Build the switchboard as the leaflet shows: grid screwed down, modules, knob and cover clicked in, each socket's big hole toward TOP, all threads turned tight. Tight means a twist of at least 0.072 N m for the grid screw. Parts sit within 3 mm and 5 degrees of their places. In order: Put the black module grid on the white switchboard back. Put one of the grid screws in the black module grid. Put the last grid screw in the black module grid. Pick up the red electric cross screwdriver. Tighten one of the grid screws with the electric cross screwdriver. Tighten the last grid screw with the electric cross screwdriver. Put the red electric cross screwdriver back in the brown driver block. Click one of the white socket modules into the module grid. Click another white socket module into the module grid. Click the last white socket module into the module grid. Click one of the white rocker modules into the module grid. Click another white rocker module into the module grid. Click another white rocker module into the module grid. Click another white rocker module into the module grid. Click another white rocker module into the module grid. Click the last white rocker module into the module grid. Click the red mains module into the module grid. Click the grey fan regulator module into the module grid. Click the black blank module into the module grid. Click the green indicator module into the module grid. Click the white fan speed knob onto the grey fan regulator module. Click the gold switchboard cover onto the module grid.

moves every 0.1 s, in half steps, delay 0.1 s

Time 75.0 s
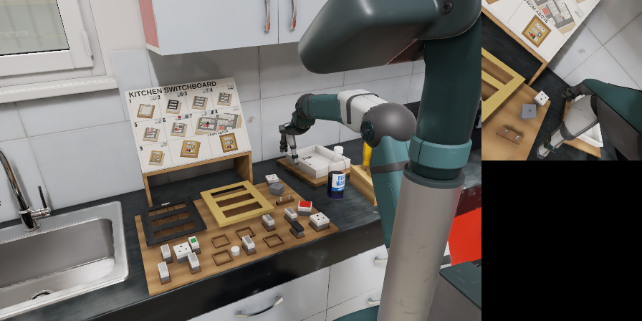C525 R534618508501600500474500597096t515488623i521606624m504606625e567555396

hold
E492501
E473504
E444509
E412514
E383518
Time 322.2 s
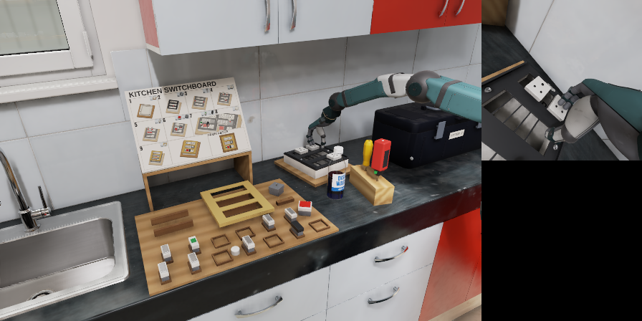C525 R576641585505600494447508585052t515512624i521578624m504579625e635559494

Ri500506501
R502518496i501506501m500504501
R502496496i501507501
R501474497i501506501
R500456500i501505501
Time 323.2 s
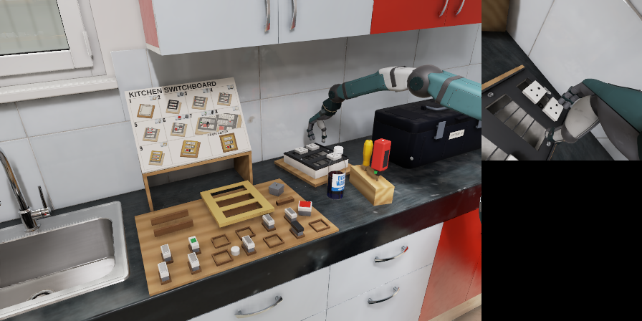C525 R577633584507599491447511584055t515512624i521581625m504582626e636555493

hold
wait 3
Rt500498501i499504501m500495498
Rt500490501i498512501m500478488
Rt500482500i496519499m501466469
Rt500480498i495519497m502470460
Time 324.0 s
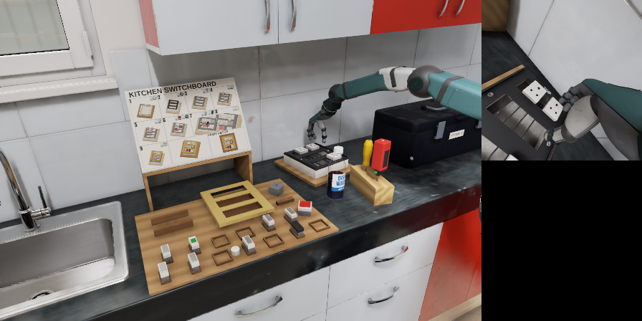C525 R577633584507599491447511584057t515506625i520589627m504567619e636555493

Rt500485498i496513497m502486466
R499500498m501495481
Rm500499490
hold
Rm500500497
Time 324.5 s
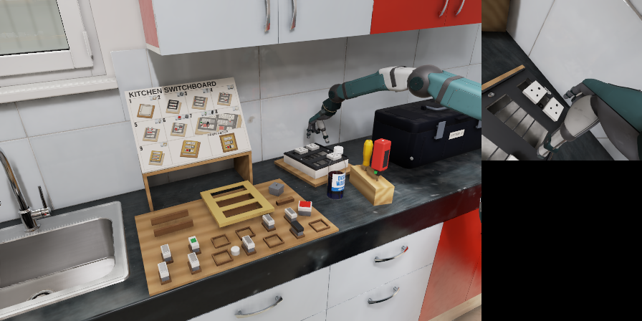C525 R577633584507599491447511584072t515488623i515606623m506544576e636555493

R501500502
hold
R504498500t500506501i500488502
R518486491500502500500t500511501i500482502
R538472481501504502500t500514501i500484501
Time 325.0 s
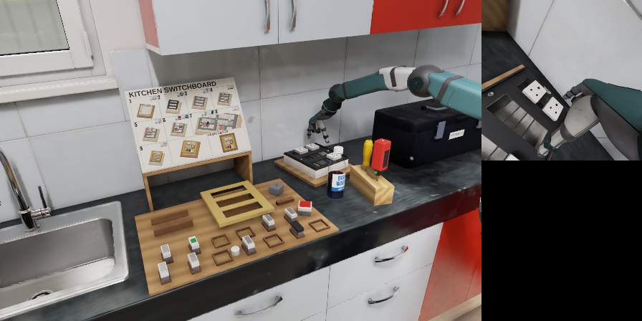C525 R577633584507599491447511584065t515491624i515599625m506544575e636555493

R559456470501506502500t500513500i500488500
R574446463501508502500t500512500i500495500
R580442461500508500500t500505500i500495500
R583442459500508500500t500506500i500496500
R583440459500510500500t500501500i500499500
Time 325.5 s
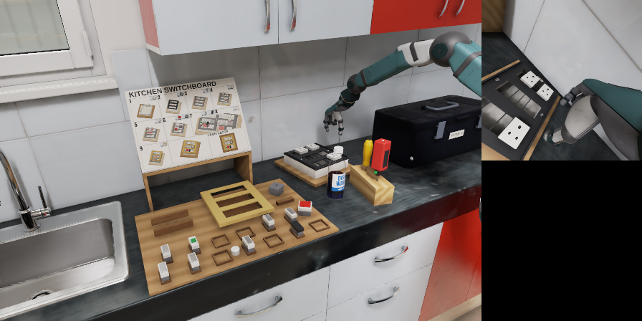C525 R594620575505600493453509588041t515508624i515583625m506544575e644531486

R584440461500510500500t501513499i501488499m500500498
R584440461500510500500t500503500i500499500m500500499
R584440461500510500500t501513499i501487499m500500498
R584440461500512500500t499496500i499505500m500500501
R586440460500512500500t500496500
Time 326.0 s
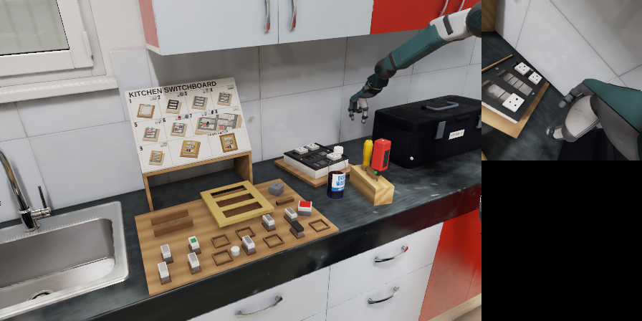C525 R616605565503600494461507592025t516518624i516574625m506544573e657511472

R586442460500512500500
R587442462500514500500
R591446464500516500500
R595452466500516500500
R598458469502518499500
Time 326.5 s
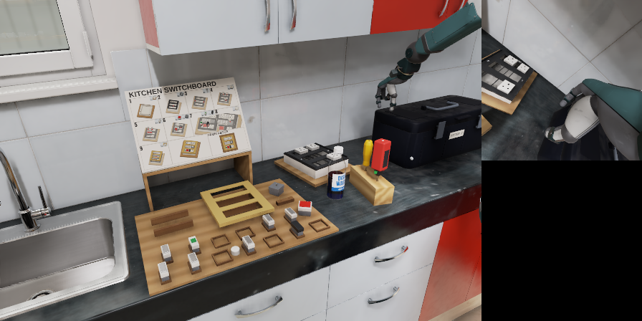C525 R638590554502600495473505596035t515513624i515581625m506544574e669499455

R602464471503520501500
R607470475503522501500
R610476475503524501500
R612484479503524501500
R613490481502524499500
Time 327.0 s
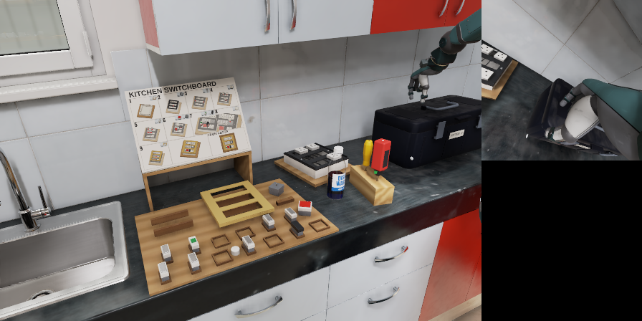C525 R664582547500600498492501600035t515513624i515581625m506544574e676494440

R611494484503524498500
R606496488504524500500
R585498489502520499500
R561500492502514499500
R534500497
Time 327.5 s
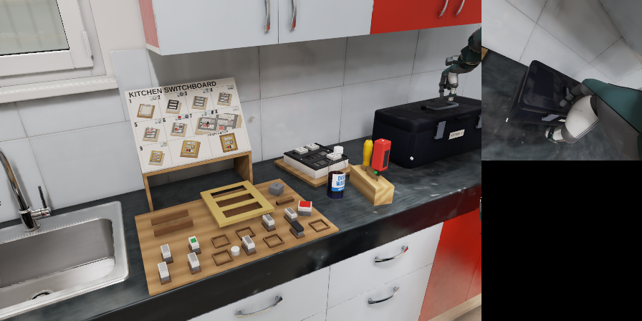C525 R687581543500600501512499599035t515513624i515581625m506544574e679493433

R516500499
hold
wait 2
R501500502
hold
hold
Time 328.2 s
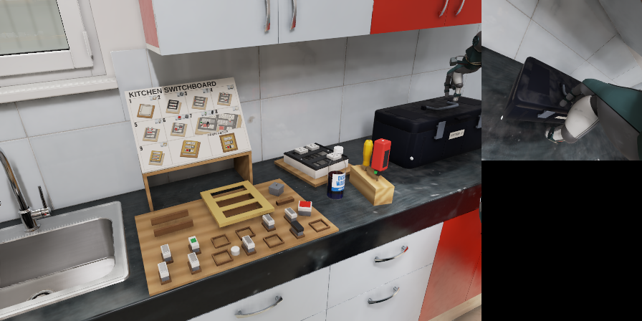C525 R691581543500600502513498599035t515513624i515581625m506544574e679493433

hold
R497500499 B500500502
B499500508
R500500500 B499500518
B498500528
R500500500 B498500537
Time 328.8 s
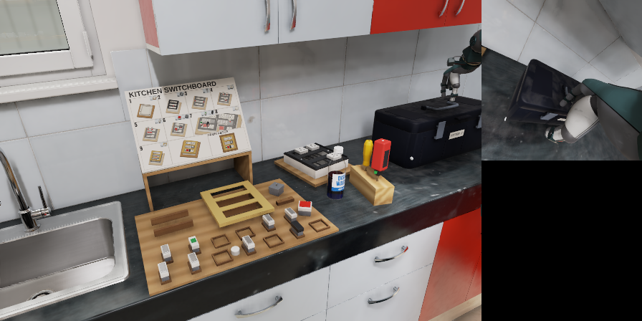C525 R686581543500600502510498599035t515513624i515581625m506544574e679493433

R497500499 B497500544
B497500552
B497500559
B496500566
B495500572
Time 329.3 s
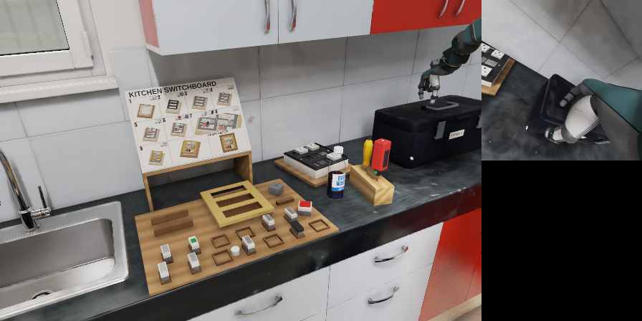C525 R663581539500600502492498600035t515513624i515581625m506544574e677493430

B495500576
B496500579
R498500500 B495500583
B495500585
B495500585
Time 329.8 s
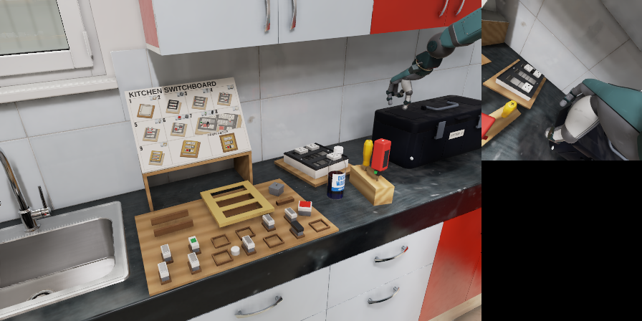C525 R630581525499600502464498593035t515513624i515581625m506544574e675493424

B495500584
R498500500 B494500584
B495500582
B495500578
B495500573
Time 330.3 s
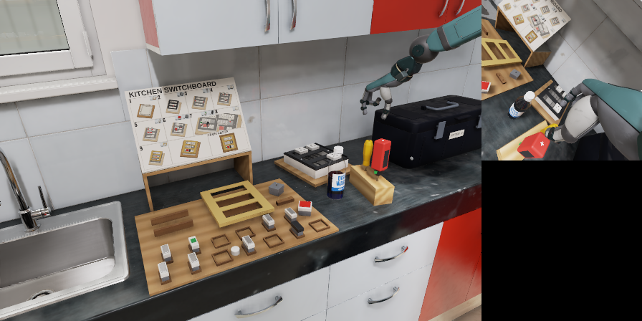C525 R602581501499600501437498578035t515513624i515581625m506544574e674493418

B496500569
B496500562
B496500555
B497500547
B498500540
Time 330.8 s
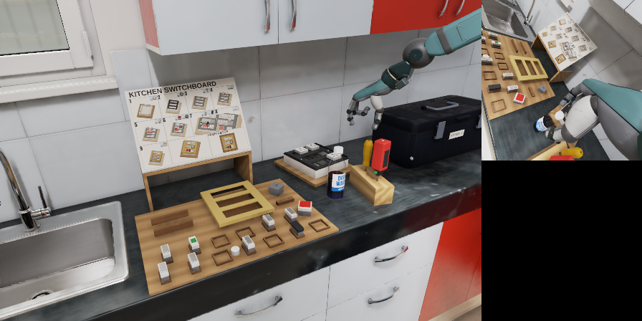C525 R585581477498600501421498561035t515513624i515581625m506544574e675493413

B498500531
R499500502 B498500521
B499500512
R501500503
hold
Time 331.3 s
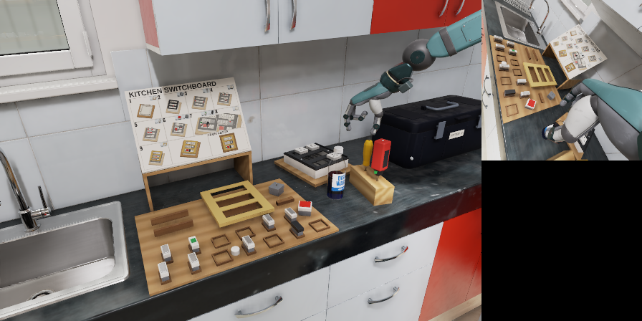C525 R581581468498600501416498554035t515513624i515581625m506544574e676493411

hold
B500500500
B503500500
B511500501
B521500501
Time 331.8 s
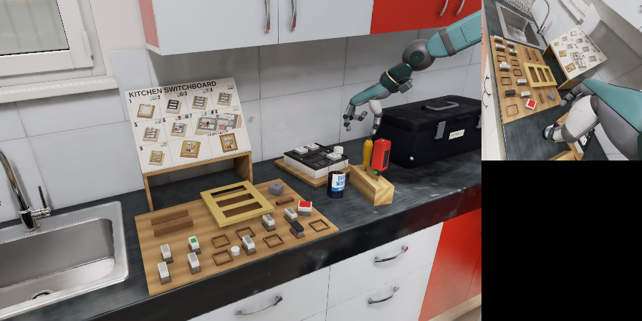C525 R580581468498600501416498554035t515513624i515581625m506544574e675493411

B530500500
B539500500
B547500501
B554500502
B560500502
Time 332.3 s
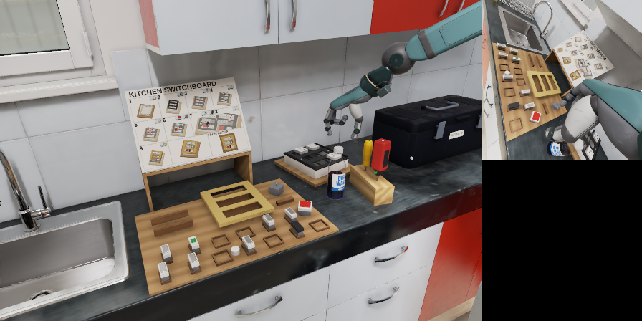C525 R562581459498600501416498554035t515513624i515581625m506544574e660493404

B565500503
B568500504
B571500504
B572500504
B572500504
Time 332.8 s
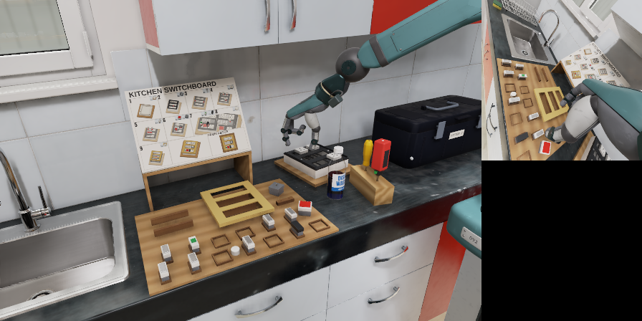C525 R529581444498600501415498553035t515513624i515581625m506544574e628493390

B570500504
B567500504
B563500504
B558500504
B552500503
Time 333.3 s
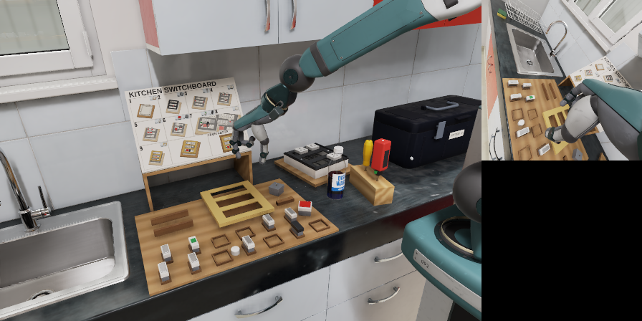C525 R496581427499600501414498552035t515513624i515581625m506544574e595493375

B544500502
B536500502
B527500502
B518500501
B508500500
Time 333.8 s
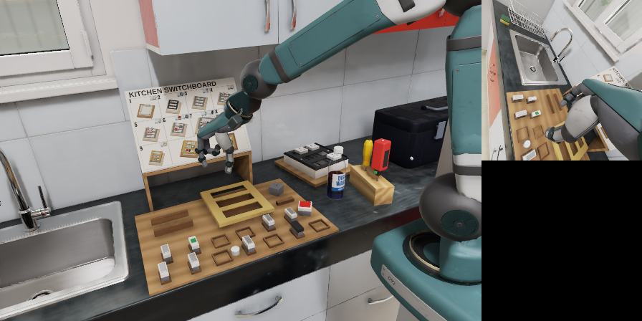C525 R477581418499600501414498551035t515513624i515581625m506544574e575493366

hold
hold
hold
hold
R510512517500504500500
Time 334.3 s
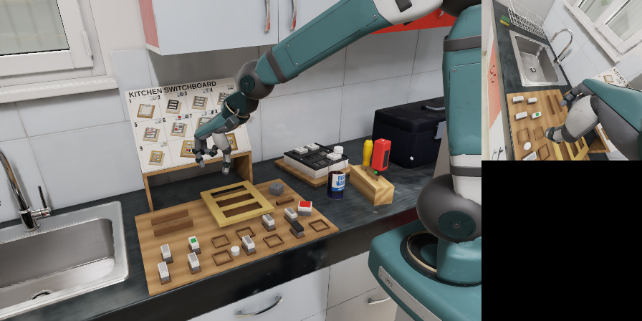C525 R476581418498600501414498551035t515513624i515581625m506544574e573493365

R524524539500510500500
R535540558500516500500
R543548571500520500500
R553554578500522500500
R558554581500522500500
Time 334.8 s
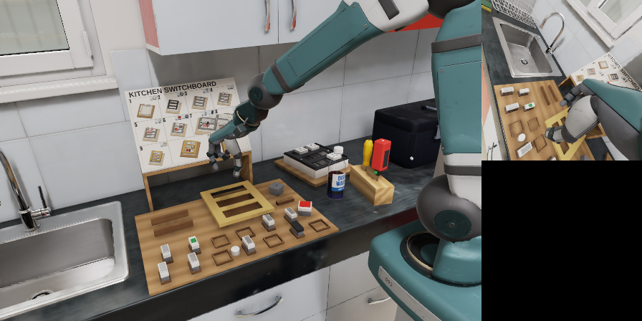C525 R484590430499600501421499561035t515513624i515581625m506544574e571494368

R563556580500522500500
R567556578502522501500
R574554573503522499500
R579554569501522498500
R582554564500524500500
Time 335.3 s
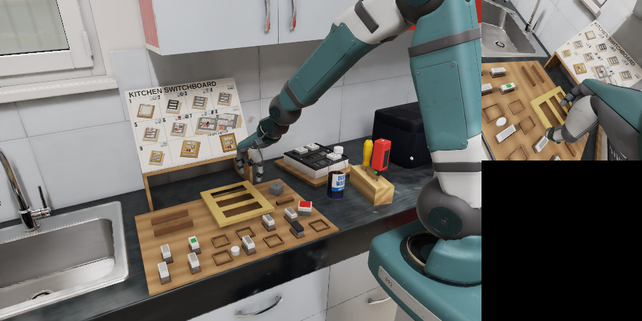C525 R500605449499600501435498576035t515513624i515581625m506544574e567496377

R585554559502524501500
R589554554503522499500
R592554549501522498500
R592552547501522498500
R588548542500522500500
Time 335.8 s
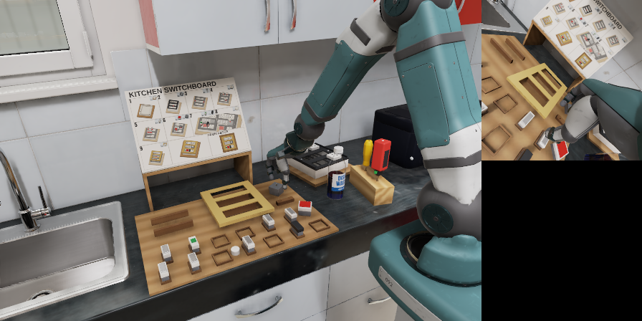C525 R521619463499600501452499588035t515513624i515581625m506544574e566499388

R573538531500518500500
R553526522501512498500
R531512512501506498500
R514504505
hold
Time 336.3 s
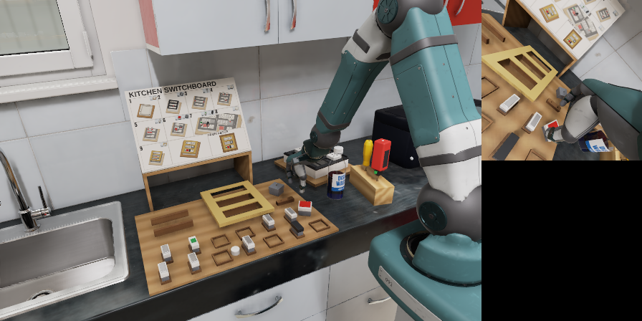C525 R534626469499600501463499593035t515513624i515581625m506544574e568502395

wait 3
R500500500
hold
hold
R496522502
R491546503
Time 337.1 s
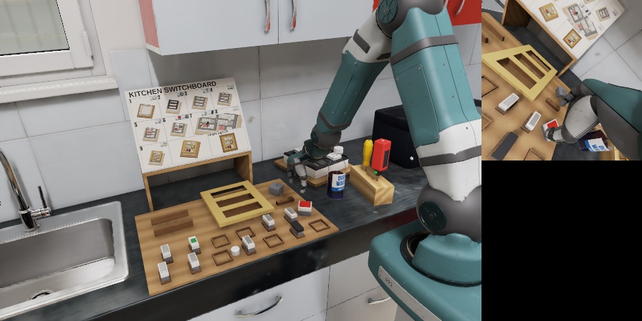C525 R535626469499600502463498593035t515513624i515581625m506544574e568502395

R485570507500498500500
R483578507502498501500
R485570504
R489552502
R493526503
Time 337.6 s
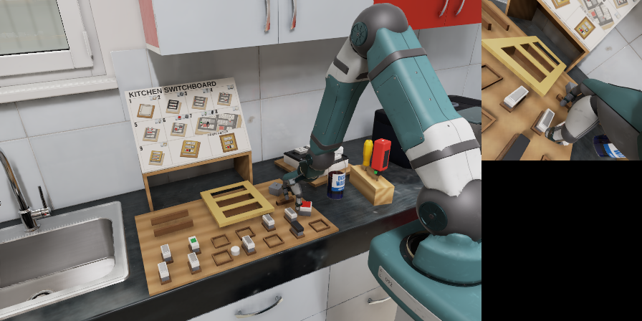C525 R531644471499600501462498592035t515513624i515581625m506544574e562511408

R497508501500500500500
hold
hold
hold
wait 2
R501514498
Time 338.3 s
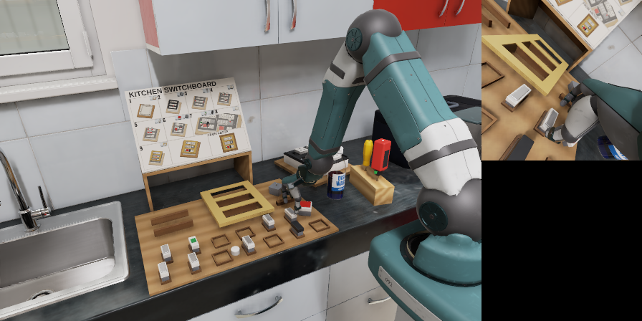C525 R531646471499600501461498592035t515513624i515581625m506544574e561514411

R499528497
R498534499
R500530500
R500518500
hold
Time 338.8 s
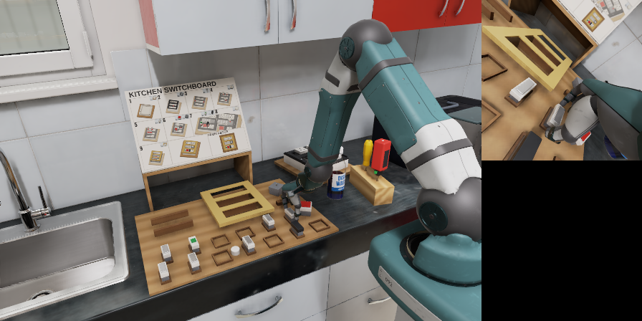C525 R531653470499600501461498592035t515513624i515581625m506544574e559518415

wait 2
Rt500506500i500495500
hold
Rt500506500i500495500
Rt500504500i500496500
Rt500499500i500496500
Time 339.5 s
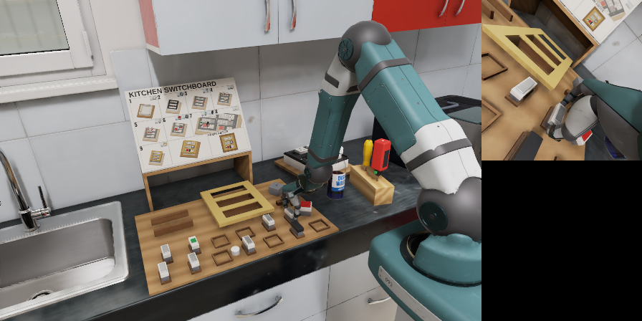C525 R531653470499600501461498592028t515517624i515576625m506544574e558519416

Rt500499500i500499500
Rt500504500i501497500m500500499
Rt501508499i501495499m500500497
hold
Rt500507499i500494499m500500497
R500496500m500500497
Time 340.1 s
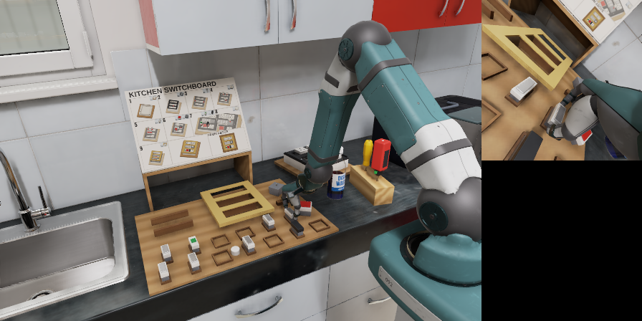C525 R531653470499600501461498592026t516518624i516574625m506544572e559519416

R500486500m500500497
R500470500m500500497
R500452500
R496436499m500500497
R487424498500498500500
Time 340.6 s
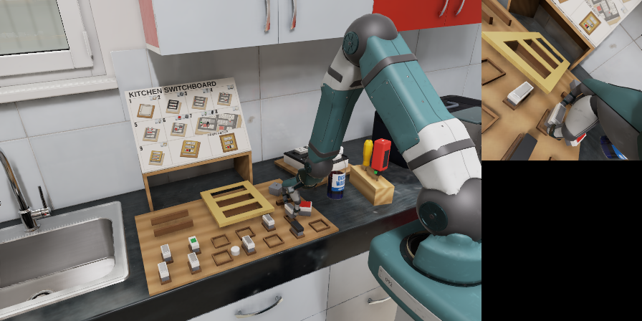C525 R531647471498600502461498592026t515518624i515574625m506544568e560515412

R460432501500492500500
R423458502498484499500m500501498
R396482503498480499500
R384492502500478500500
R380494497500478500500
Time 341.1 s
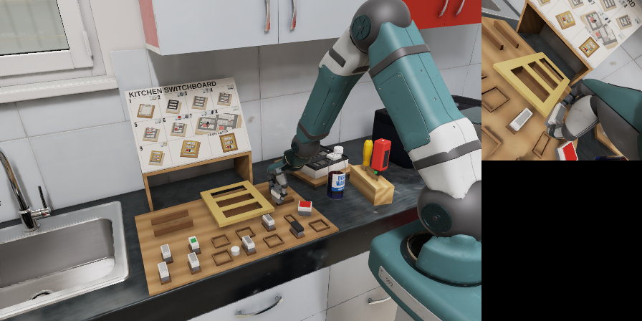C525 R517634471499600501453499588026t515518624i515574625m506545564e559509403

R379494492502480501500
R381494486501480503500
R383494480500480500500
R384492471500480500500
R386494465502480501500
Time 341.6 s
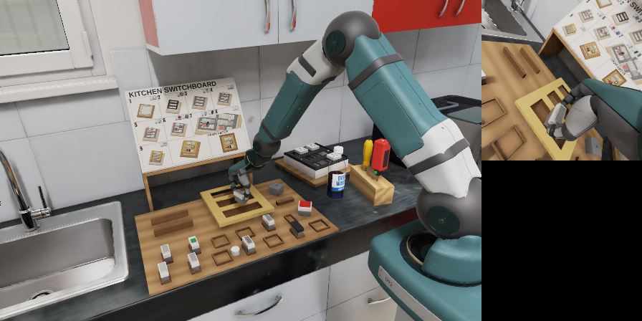C525 R487632469499600501437499577026t515518624i515574625m506545564e546514403

R388494459501480503500
R390492455499482502500
R392492449499482502500
R395492444502480501500
R398492439502480501500
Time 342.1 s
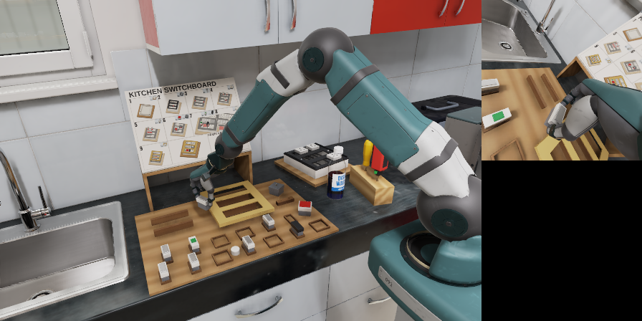C525 R458630459499600500424499565026t515518624i515574625m506545564e534520400

R403490433500482500500
R404490428499482502500
R407492423499482502500
R413492422501482503500
R416490425502482501500
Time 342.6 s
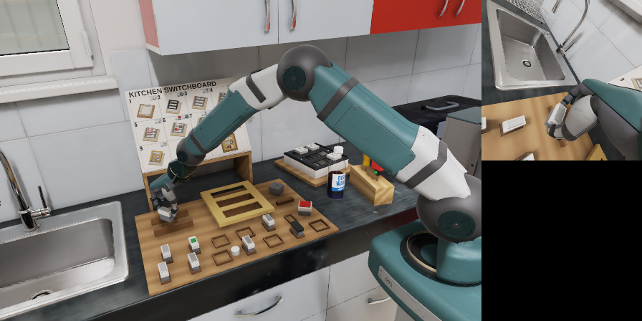C525 R433628441499600500414499551026t515518624i515574625m506545564e524527393

R426492434500486500500
R443494448500490500500
R465496466499494502500
R484498484
R495500494
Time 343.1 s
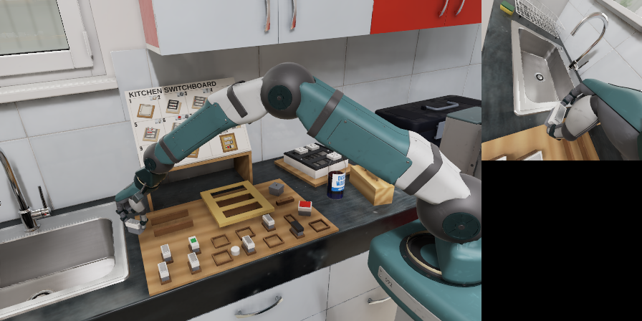C525 R416626427499600500409499541026t515518624i515574625m506545564e517532388

hold
hold
hold
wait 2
B498500500
B491500499
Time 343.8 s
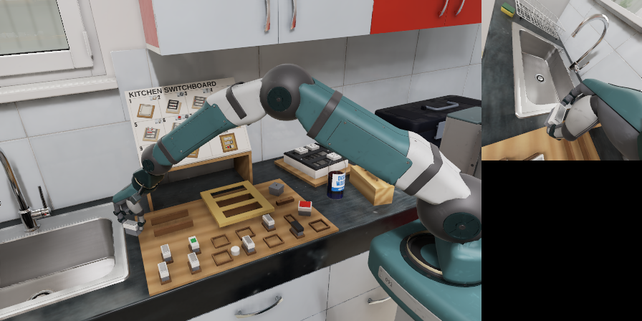C525 R415626426498600500409498541026t515518624i515574625m506545564e516533387

B480500499
B469500498
B460500498
B452500497
B444500497
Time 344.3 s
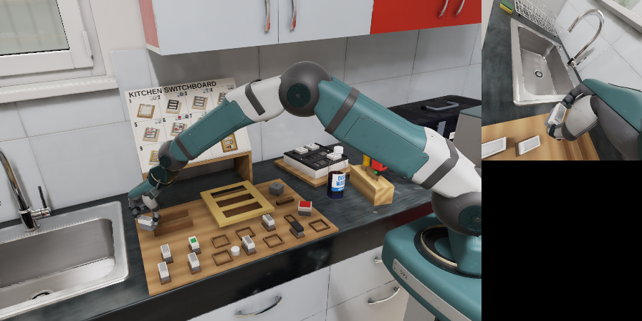C525 R427626432498600500409498541026t515518624i515574625m506545564e527533393

B438500496
B434500496
B431500496
B430500496
B431500495
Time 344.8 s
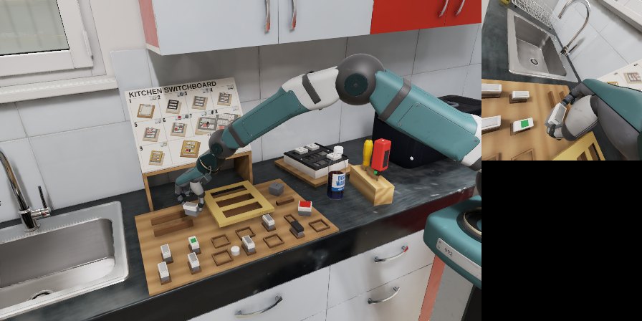C525 R457626448498600500409498542026t515518624i515574625m506545564e557533407

B434501496
B438500496
B443500498
B450500498
B459500497
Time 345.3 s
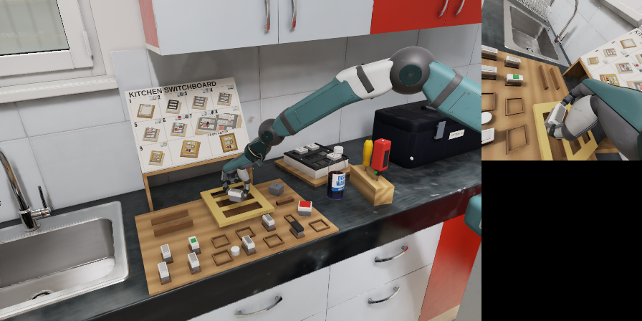C525 R489626464498600500410498543026t515518624i515574625m506545564e588533422

B469500498
B479500499
B490500500
B498500497
B501500489
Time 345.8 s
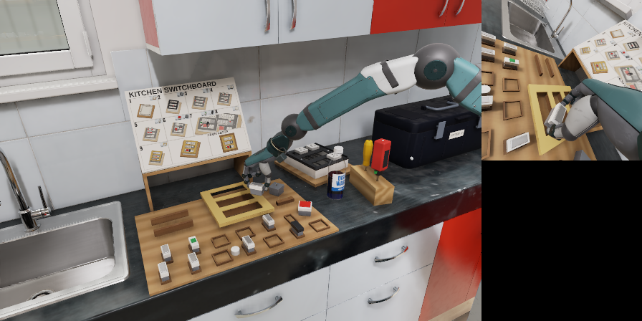C525 R503626471498600500410498544026t515518624i515574625m506545564e602533429

B501500477
R502498504 B502500466
R502498504 B503500456
B503500447
B503500438
